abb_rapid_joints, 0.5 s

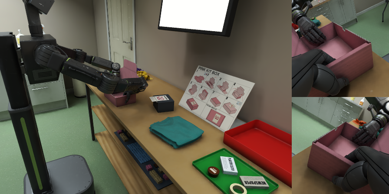R joints 59 28 -74 57 113 -76 -72, 508 -111 787, -30 7 -95, -6 99 9, 5, tips 14 31 103, 18 48 104, 3 49 104, -10 48 101, -24 49 92. L joints 64 28 -86 56 121 -73 -70, 504 114 781, -34 -2 -94, 3 100 -4, 3, tips 15 -32 103, 18 -47 105, 3 -47 104, -10 -46 101, -23 -45 92. Torso joints 704. Base. Camera -6 -1306 1379, 45 80 -40, 87 -49 0
T_ROB_R: MoveAbsJ [59.2,27.6,-74.2,56.9,113.5,-76.3,-71.9], vmax, fine, tool0;
T_ROB_R: g_MoveTo 5.3;
T_ROB_R: Set_thumb [14.1,30.9,103.2];
T_ROB_R: Set_index [17.5,48.5,104.2];
T_ROB_R: Set_middle [3.5,49.1,103.6];
T_ROB_R: Set_ring [-10.4,48.3,100.5];
T_ROB_R: Set_little [-23.8,48.6,91.8];
T_ROB_L: MoveAbsJ [64.4,27.6,-86.0,55.8,121.0,-73.2,-70.4], vmax, fine, tool0;
T_ROB_L: g_MoveTo 2.6;
T_ROB_L: Set_thumb [15.5,-32.1,102.7];
T_ROB_L: Set_index [17.9,-47.5,104.5];
T_ROB_L: Set_middle [3.5,-47.1,104.0];
T_ROB_L: Set_ring [-10.3,-46.4,101.5];
T_ROB_L: Set_little [-23.4,-45.4,91.6];
Set_torso [703.5];
Set_base [0.0,0.0,0.0];

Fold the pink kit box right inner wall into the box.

T_ROB_R: MoveAbsJ [63.9,20.6,-84.6,41.5,124.2,-81.4,-77.3], vmax, fine, tool0;
T_ROB_R: g_MoveTo 0.6;
T_ROB_R: Set_thumb [14.4,42.2,99.1];
T_ROB_R: Set_index [17.4,43.6,102.1];
T_ROB_R: Set_middle [3.1,48.2,103.5];
T_ROB_R: Set_ring [-10.4,49.0,101.7];
T_ROB_R: Set_little [-22.6,48.6,91.8];
T_ROB_L: MoveAbsJ [63.9,26.9,-85.9,54.3,121.3,-73.3,-70.8], vmax, fine, tool0;
T_ROB_L: g_MoveTo 0.5;
T_ROB_L: Set_thumb [18.5,-70.1,75.7];
T_ROB_L: Set_index [16.2,-24.9,92.4];
T_ROB_L: Set_middle [4.7,-39.4,100.3];
T_ROB_L: Set_ring [-10.3,-42.9,100.5];
T_ROB_L: Set_little [-22.4,-44.4,90.6];
